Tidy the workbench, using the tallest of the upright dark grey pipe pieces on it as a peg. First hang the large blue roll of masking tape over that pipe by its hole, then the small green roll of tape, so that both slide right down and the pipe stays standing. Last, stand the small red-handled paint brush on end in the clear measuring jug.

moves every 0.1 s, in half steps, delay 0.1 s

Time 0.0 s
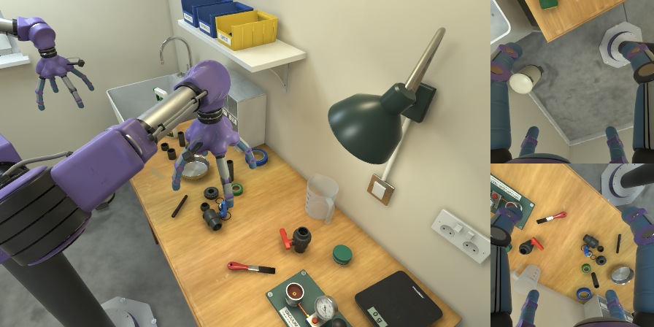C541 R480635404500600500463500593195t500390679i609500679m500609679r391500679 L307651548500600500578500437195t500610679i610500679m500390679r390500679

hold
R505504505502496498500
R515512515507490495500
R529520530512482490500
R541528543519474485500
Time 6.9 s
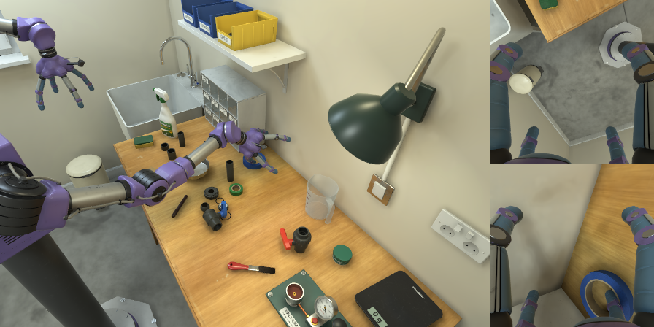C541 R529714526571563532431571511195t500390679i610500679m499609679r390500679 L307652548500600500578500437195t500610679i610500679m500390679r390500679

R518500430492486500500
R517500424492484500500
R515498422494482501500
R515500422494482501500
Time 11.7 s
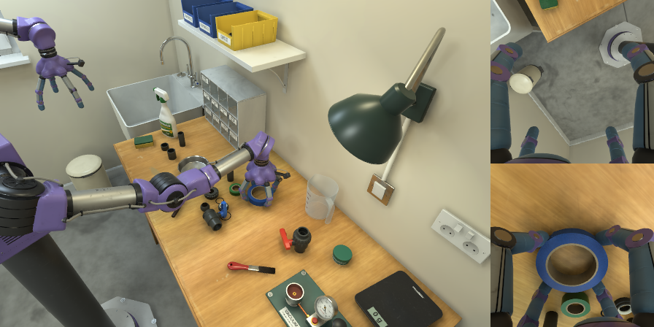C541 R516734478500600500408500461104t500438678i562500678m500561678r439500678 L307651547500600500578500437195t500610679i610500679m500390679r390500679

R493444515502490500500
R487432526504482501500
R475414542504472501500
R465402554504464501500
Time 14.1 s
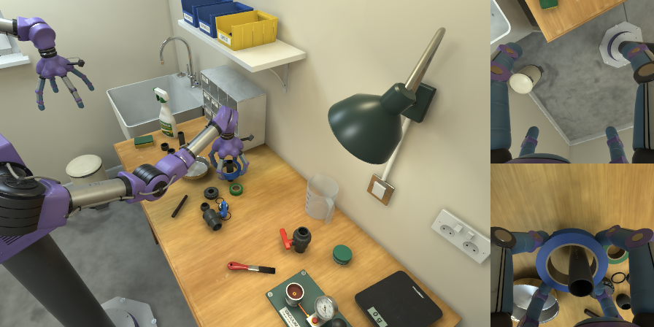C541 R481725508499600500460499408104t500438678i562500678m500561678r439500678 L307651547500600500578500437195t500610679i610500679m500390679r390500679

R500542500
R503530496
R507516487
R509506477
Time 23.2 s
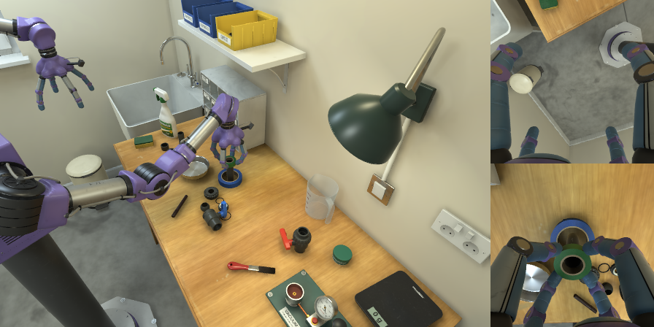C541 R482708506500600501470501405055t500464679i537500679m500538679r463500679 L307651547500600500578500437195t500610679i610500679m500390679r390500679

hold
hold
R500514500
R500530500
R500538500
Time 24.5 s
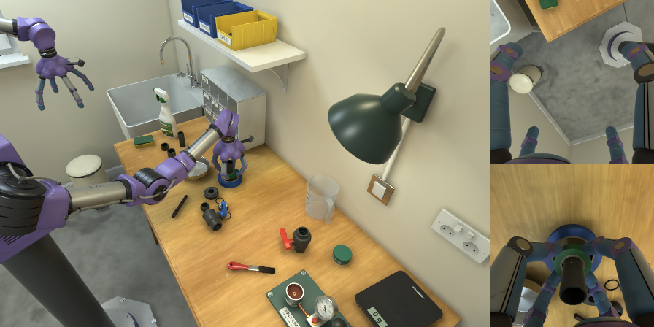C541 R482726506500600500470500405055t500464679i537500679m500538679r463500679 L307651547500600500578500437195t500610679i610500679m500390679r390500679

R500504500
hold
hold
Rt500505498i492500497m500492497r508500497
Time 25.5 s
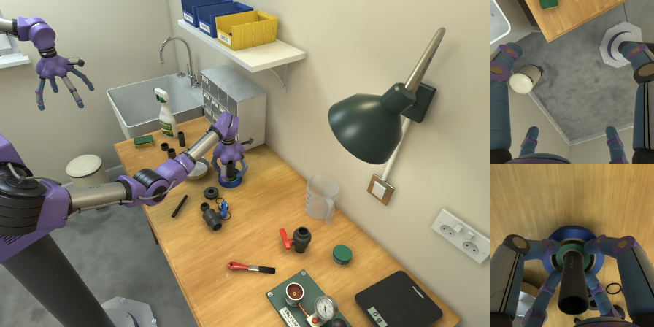C541 R482728506500600501470501405067t500457679i542500679m500543678r457500679 L307651547500600500578500437195t500610679i610500679m500390679r390500679

Ri507500500m500507500
Rr496500500
Rr498500500
Ri498500500m500498501r502500500
Rm500497501r503500501
Ri497500500m500496500r504500500
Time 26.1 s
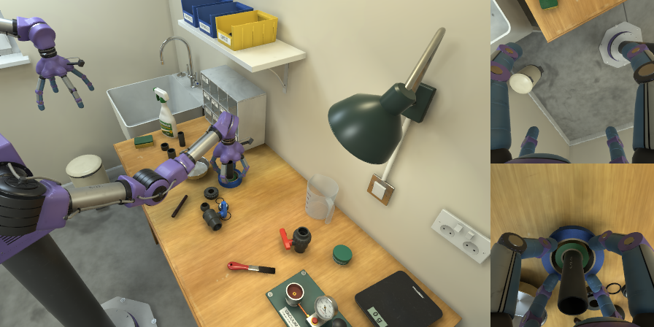C541 R482728506500600501470500405077t500454679i549500678m500551678r451500679 L307651547500600500578500437195t500610679i610500679m500390679r390500679

R500494500t500502500m500498500r502500500
R500476500t500506498i493500498m500492498r507500498
R500452500t500499500i499500500m500498500r501500500
R500428500t500498500
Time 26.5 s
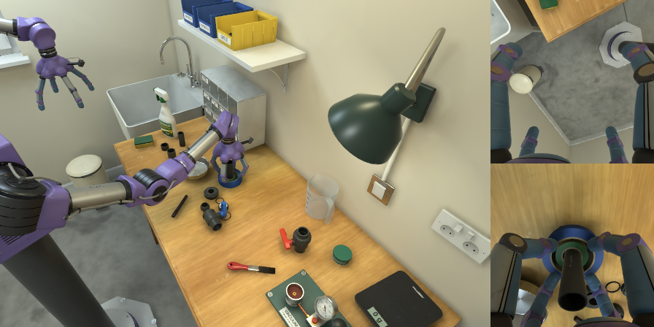C541 R482726506500600501470500405071t500456679i545500678m500547678r455500679 L307652548500600500578500437195t500610679i610500679m500390679r390500679

R502412498t500503501i498500501m500497501r503500501
R504404491502502500500t500504500
R510416467506504499500t500505500m500495500r505500500
R523440435513506498500t500504500i496500500m500495500r504500500
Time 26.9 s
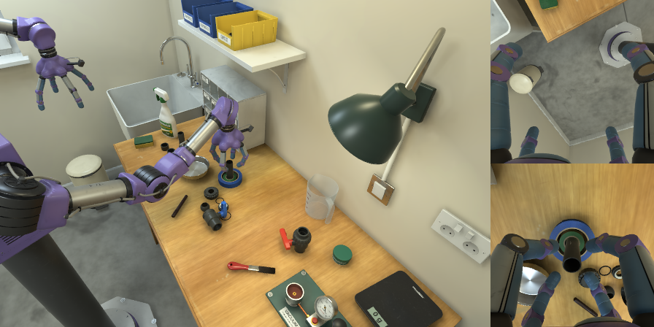C541 R482709505501600502469502405065t500459679i543500679m500543679r458500679 L307652548500600500578500437195t500610679i610500679m500390679r390500679

R532466410515508499500t500501500i499500500m500498500r502500500
R535490395515512499500t500504499i494500498m500494498r507500498
R535508387512516500500t500501500i499500500m500499500r501500500
R531522382510516502500t500504499i495500499m500494498r506500498
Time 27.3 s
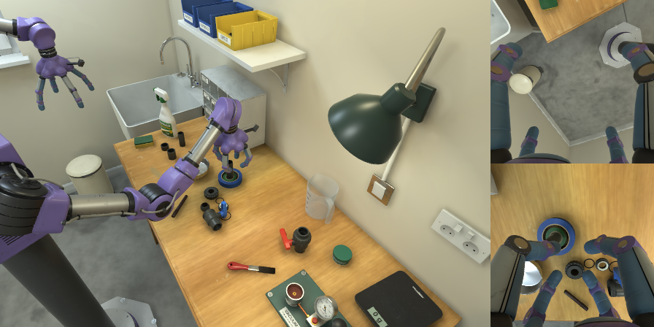C541 R488699488504599513464513408057t500462679i539500678m500539679r462500679 L307652548500600500578500437195t500610679i610500679m500390679r390500679

R526526381508518502500t500499501i500500501m500501501r498500501
R520530380504518503500i500500501
R516530379501518504500
R509532380497518506500
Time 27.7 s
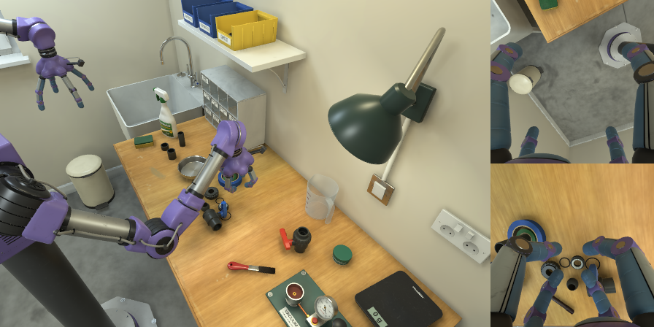C541 R493704464506598518453519414054t500463679i537500678m500537678r464500679 L307651547501600500578499437195t500610679i610500679m500390679r390500679

R503530380495520507500
R499528382493520507500
R497528379489520506500
R495528379484520507500
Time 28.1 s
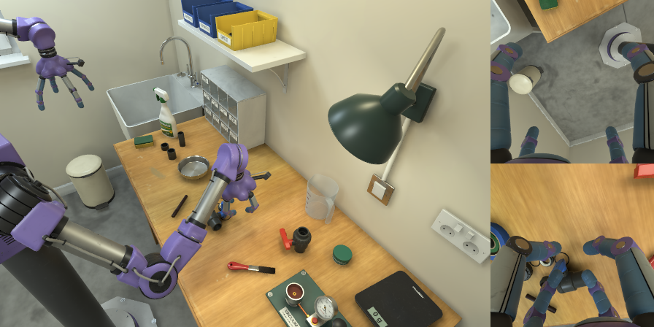C541 R494710438506599515440516421056t500462679i538500679m500538679r462500679 L307652547501600500578500437195t500610679i610500679m500390679r390500679

R491528382482520509500
R488528384480520508500
R487528387480520508500
R489526400480518508500
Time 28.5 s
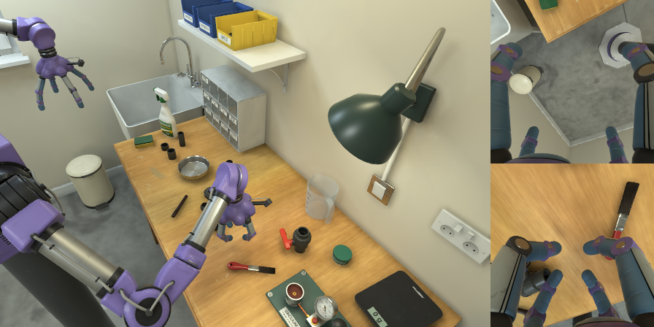C541 R492716413504600502429504430056t500462679i538500679m500538679r462500679 L307651547500600500578500437195t500610679i610500679m500390679r390500679

R492520419484514507500
R495514442489510506500
R497508463491508504500
R500506482
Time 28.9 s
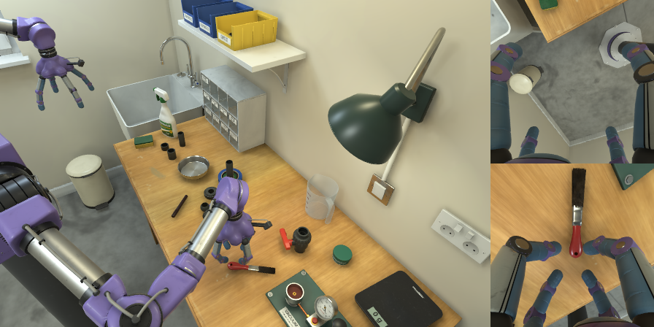C541 R490721396499600490422493438056t500462679i538500679m500538679r462500679 L307651547500600500578500437195t500610679i610500679m500390679r390500679

R499502494
hold
hold
R498508500502498500500
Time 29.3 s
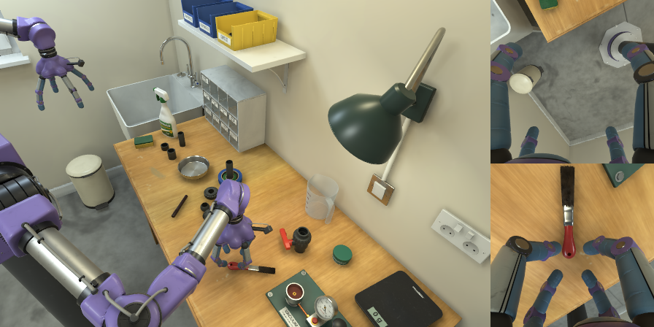C541 R489721393498599488421491439056t500462679i538500679m500538679r462500679 L307651547500600500578500437195t500610679i610500679m500390679r390500679

R498516500504498501500
R498528500506498499500
R498534500506498499500
R498538500508498500500
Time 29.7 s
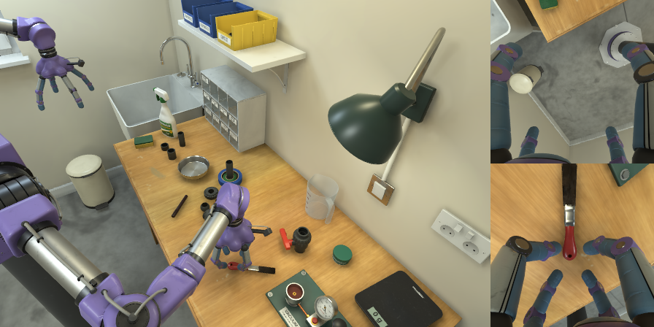C541 R489725393498600491422493438056t500462679i538500679m500538679r462500679 L307652547500600500578500437195t500610679i610500679m500390679r390500679

R498536500508500500500
R500528500507500497500
R502522500
R502516500504500499500
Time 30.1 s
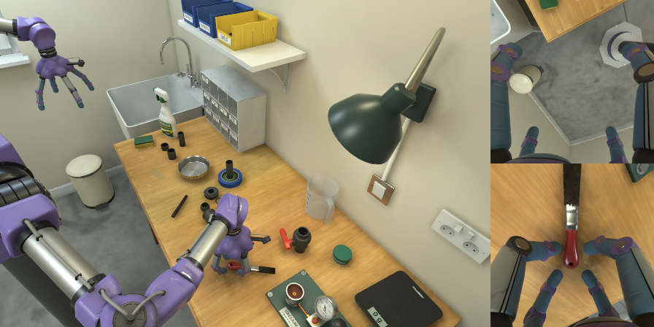C541 R489732393499600496422496437056t500462679i538500679m500538679r462500679 L307651547500600500578500437195t500610679i610500679m500390679r390500679

R500514500504500499500
R500508500
R498506500502500500500t500499500
Rt500511500i488500500m500488500r511500500
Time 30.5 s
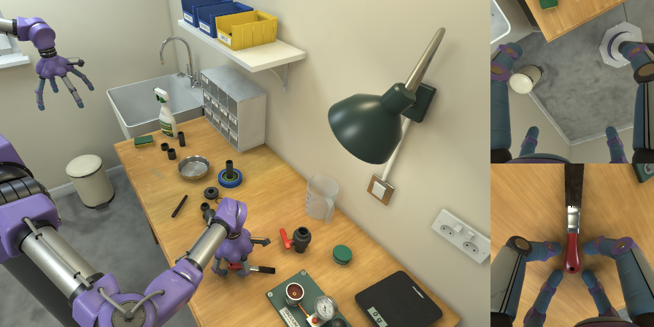C541 R489734393500600498422499437055t500463679i538500679m500538679r463500679 L307651547500600500578500437195t500610679i610500679m500390679r390500679

hold
Rt500512500i487500500m500487500r512499500
Rt500512500i487500500m500487500r512499500
R498506498t500501500i498500499m500491500
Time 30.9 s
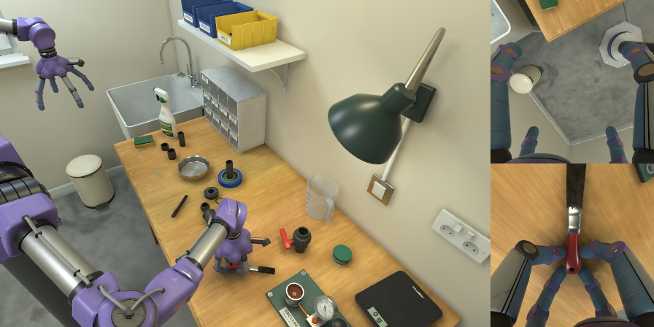C541 R489734394500600499422499437034t500473679i529500679m500527679r473500679 L307651547500600500578500437195t500610679i610500679m500390679r390500679

Rt500503497i493499496m500496497r503500497
Rt500507494i487498491m500491492r508501493
Rt500511493i482498490m499489491r511502492
Rt500510495i484498492m499490494r511502494
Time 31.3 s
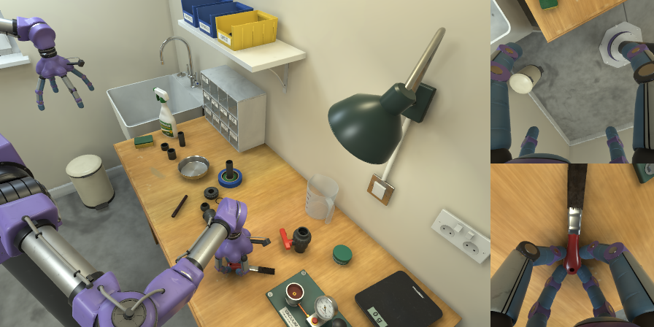C541 R489734394500600499422499437029t500474679i527501679m501522678r476499678 L307651547500600500578500437195t500610679i610500679m500390679r390500679

Ri485496493
Rm498492496
hold
Ri486494493
R498498498498500502500
R498488498497502504500
R498476500495502505500
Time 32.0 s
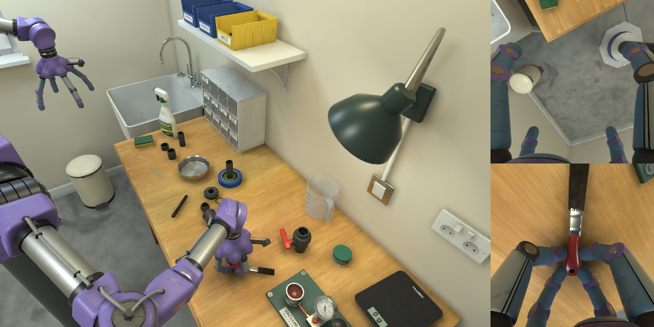C541 R489734393500600498422499437027t500475678i526502678m501521677r477499677 L307651547500600500578500437195t500610679i610500679m500390679r390500679

R500468500493500503500i485493493m497492496r510503495
R500460502492500500500
R500452502492500500500
R508446510494506499500
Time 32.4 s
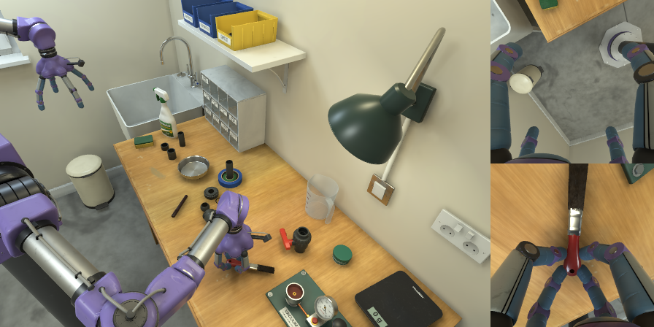C541 R489728393498600494422495438027t500475678i526502678m501521677r477499677 L307651547500600500578500437195t500610679i610500679m500390679r390500679

R522442521501516496500i485492492
R538446536510530492500
R550450548520540490500
R557456552526546491500i485492492m496493497
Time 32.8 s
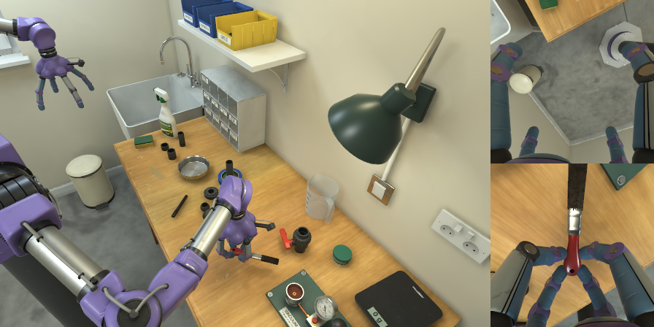C541 R493716398500600495415498447027t500475678i526501678m501521677r477499677 L307651547500600500578500437195t500610679i610500679m500390679r390500679

R559458550528546491500
R561460551528548491500
R561462551530548492500
R562462549530548492500
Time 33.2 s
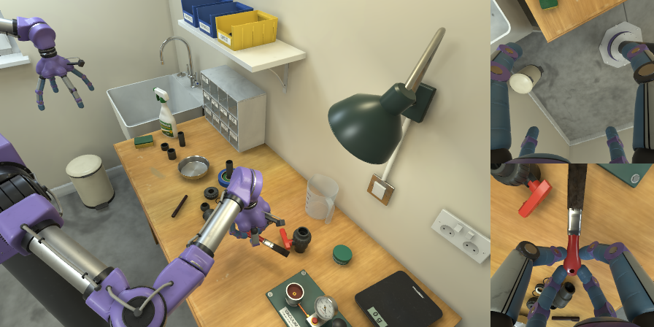C541 R506707409507599513403510480027t500475678i526501678m501522677r477499677 L307651547500600500578500437195t500610679i610500679m500390679r390500679

R562462547532546492500
R562460549532546494500
R562458547532546494500
R562456549534546492500
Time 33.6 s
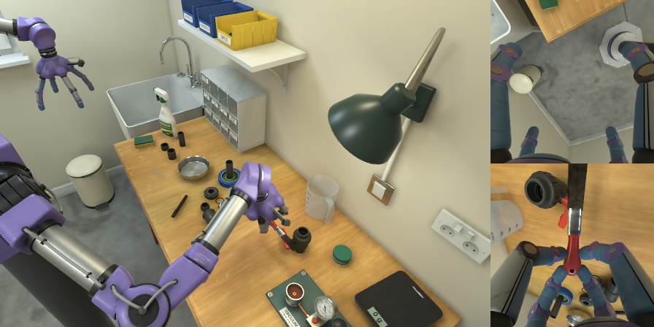C541 R519698420519593530402514517027t500475678i526501678m501522677r477499677 L307651547500600500578500437195t500610679i610500679m500390679r390500679

R562454547536546493500
R562452547536546493500t501510495i484491492m495494497r510504495
R562450549536544493500
R560446548536544493500
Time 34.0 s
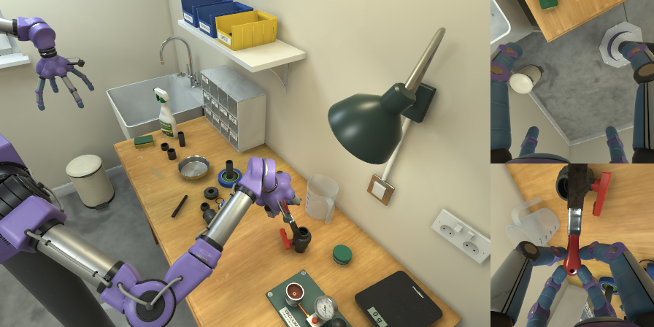C541 R533688430534583543414508551027t500475678i526501678m501522677r477499677 L307651547500600500578500437195t500610679i610500679m500390679r390500679

R560444546538542491500
R558444546538542491500
R557442544540542492500
R555442543540540492500
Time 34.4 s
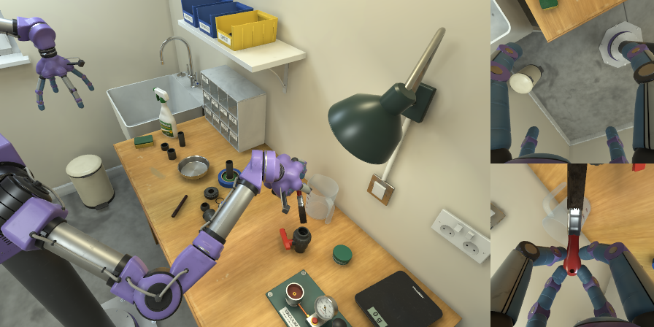C541 R546676440552569551434494575027t500475678i526501678m501522677r477500677 L307651547500600500578500437195t500610679i610500679m500390679r390500679

R553446539542540492500
R554450537542540492500
R554456535542538494500
R553468533544536494500
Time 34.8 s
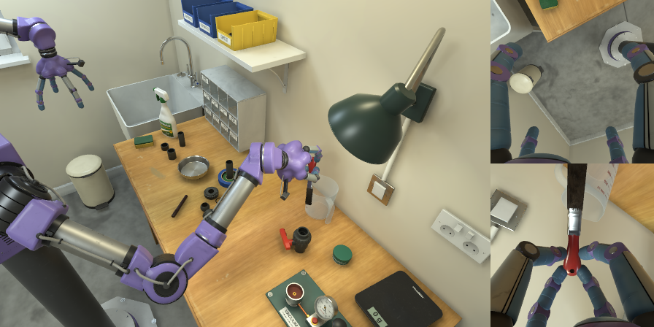C541 R558664449569551551457471586027t500475678i526501678m501522677r477500677 L307651547500600500578500437195t500610679i610500679m500390679r390500679

R553482531544536494500
R549498530542534496500
R543512529537530499500
R534520523531522500500
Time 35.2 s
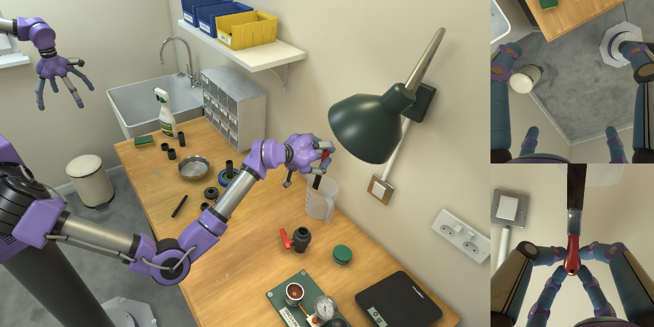C541 R570659455582535546478446581027t500475678i526501678m501522677r477500677 L307651547500600500578500437195t500610679i610500679m500390679r390500679

R523520517523516498500
R512516511513510498500
R505508505
Rt501511494m494494497r509504495
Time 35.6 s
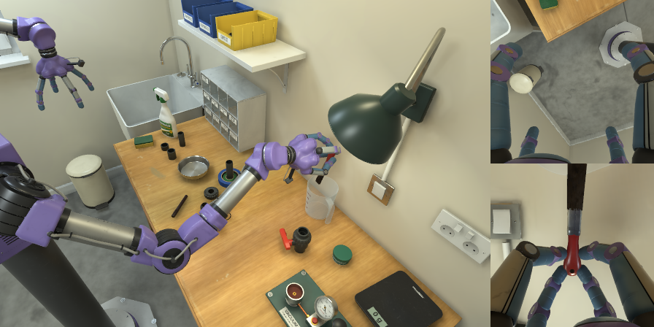C541 R576662459587528541488432573027t500475678i526501678m501522677r477500677 L307652547500600500578500437195t500610679i610500679m500390679r390500679

Rt501511495r509504496
hold
R502502500500502498500
R508506502503506496500
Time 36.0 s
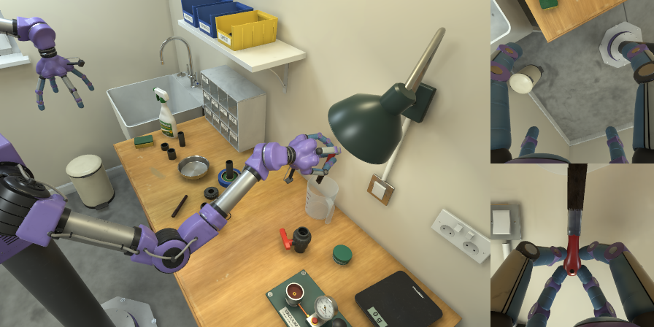C541 R576663459587528540488432572027t500475678i526501678m501522677r476500677 L307651548500600500578500437195t500610679i610500679m500390679r390500679

R513518505503510496500
R517532505503514494500t501511494r510504495
R515548507501514494500t501511494
R509564506501508496500t501511494
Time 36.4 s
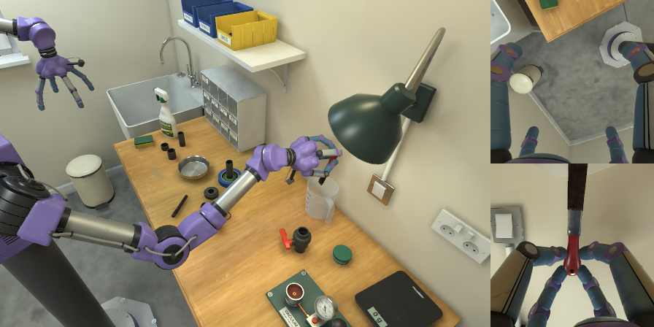C541 R579666460590525535491431572027t500475678i526501678m500522677r476500678 L307651547500600500578500437195t500610679i610500679m500390679r390500679

R502570502501504496500t501510494
R500566500500502498500t501510494
R500554502t501510495
R500542500t501511495
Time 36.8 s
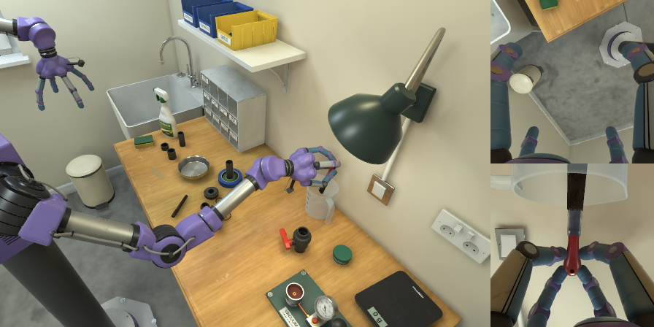C541 R580680460592522532492431572027t500475678i526501678m501522677r477500677 L307651547500600500578500437195t500610679i610500679m500390679r390500679

R498532498t501511495
R498526500t501511495
R500518500t501511494
R500510500t501511494
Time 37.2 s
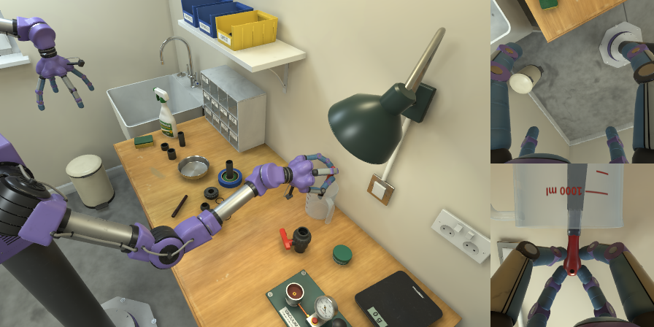C541 R580687460592522532492431572027t500475678i526501678m501522677r477500677 L307651547500600500578500437195t500610679i610500679m500390679r390500679

R500502500t501511494
Rt501510495
Rt501510495
Rt501505498i492496497m497497499r505502498
Rt500501500i499500500m500499500r501500500
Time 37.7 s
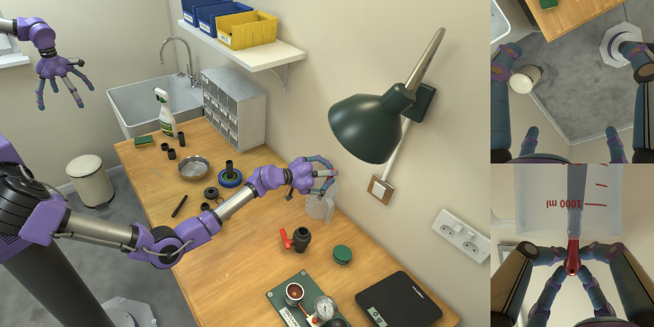C541 R580689460592522531492431572027t500475678i526501678m501522677r477500677 L307651547500600500578500437195t500610679i610500679m500390679r390500679

Rt500498500i502500500m500502500r498500500
Rt500496500i504499500m500504500r496500500
Rt500494499i505498499m499508500r493501500
Rt500494500i505498500m499509501r493501501
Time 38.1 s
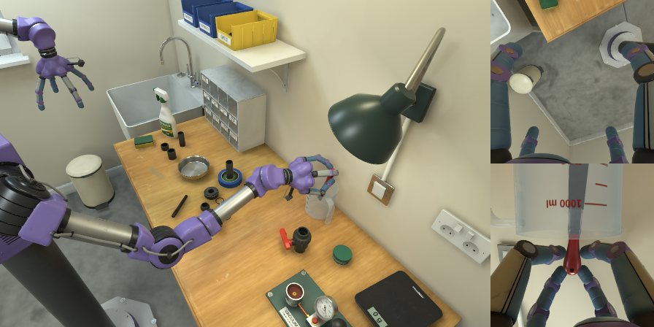C541 R580689460592522531492431572034t500472678i530502679m501525678r474500678 L307651547500600500578500437195t500610679i610500679m500390679r390500679

Rt500495500i504498499m499506501
Rt500498501i501499500
hold
Rt500501500
Rt500501500i499500500m500501500
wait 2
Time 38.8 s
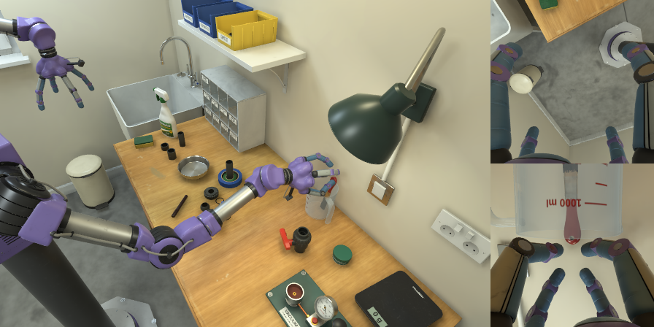C541 R580689460592522531492431572046t500467679i533500678m500532678r468500678 L307651547500600500578500437195t500610679i610500679m500390679r390500679

R496486499
R491470494t500494500i506500500m500507500r493500500
R491460484t500488500i512500500m500512500r487500500
R491460472500502500500
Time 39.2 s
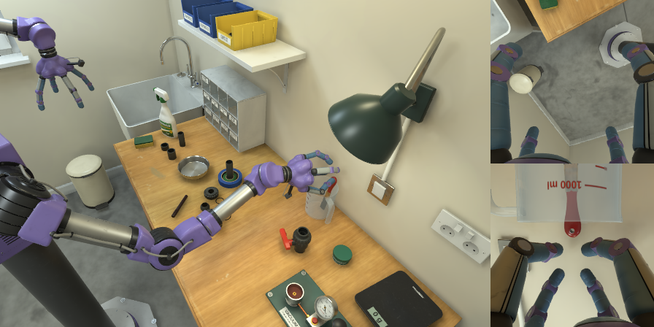C541 R579684460592522531492431572052t500464679i536500678m500536678r465500678 L307652547500600500578500437195t500610679i610500679m500390679r390500679

R492462449502504500500
R488464428504504499500
R480462415
R468460416
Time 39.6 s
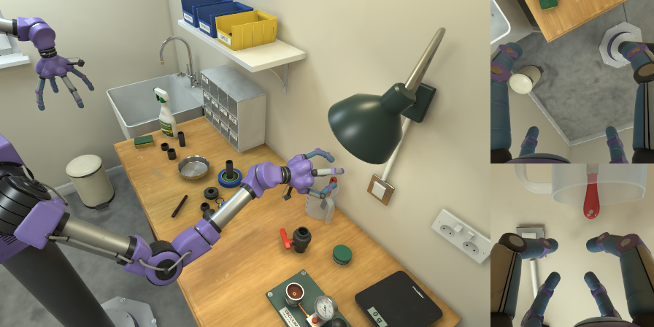C541 R576676447593521529494430571070t500455679i545500678m500544678r455500679 L307651547500600500578500437195t500610679i610500679m500390679r390500679

R452460432
R445466450498498502500
R451476470496496501500
R464486487498494502500
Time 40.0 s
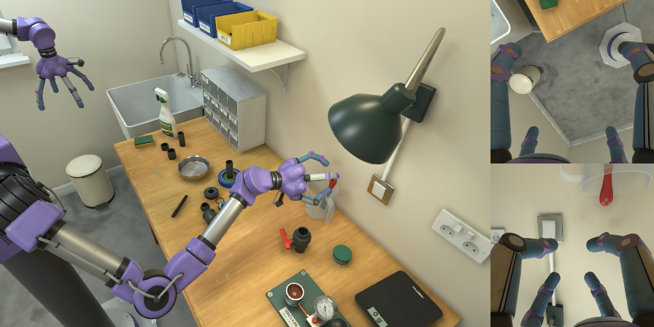C541 R566668434593522530493431572070t500455679i545500679m500544678r455500679 L307651547500600500578500437195t500610679i610500679m500390679r390500679

R482494497
R494498499
hold
hold
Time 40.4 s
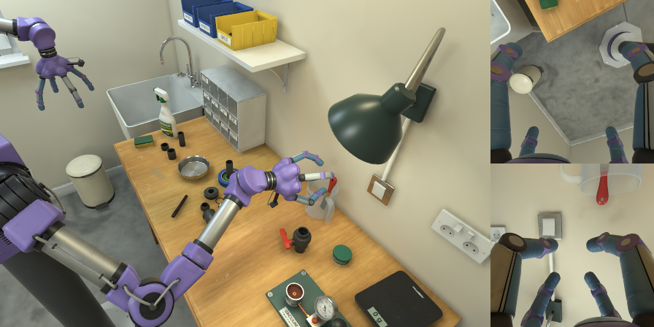C541 R562667433592522532492431572070t500455679i545500679m500544678r455500679 L307651547500600500578500437195t500610679i610500679m500390679r390500679

hold
hold
hold
hold
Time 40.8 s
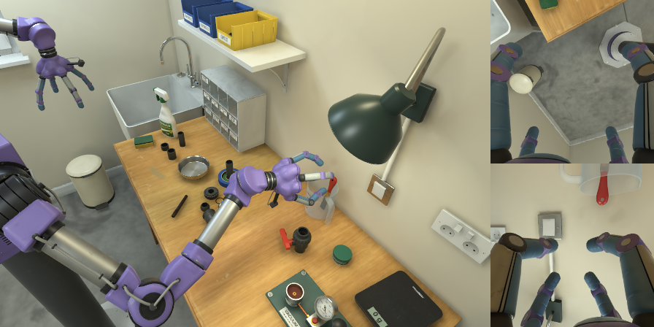C541 R562667433592522532492431572070t500455679i545500679m500544678r455500679 L307651547500600500578500437195t500610679i610500679m500390679r390500679

hold
hold
hold
hold
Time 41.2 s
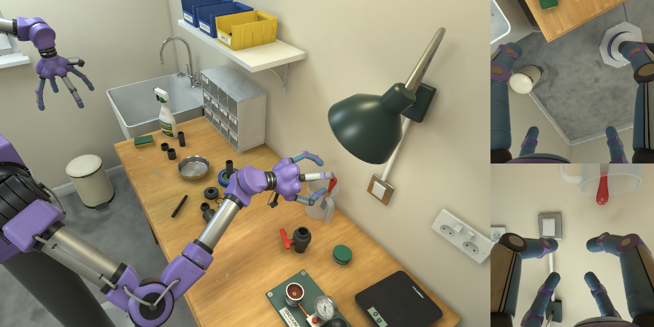C541 R562667433592522532492431572070t500455679i545500679m500544678r455500679 L307651547500600500578500437195t500610679i610500679m500390679r390500679

done
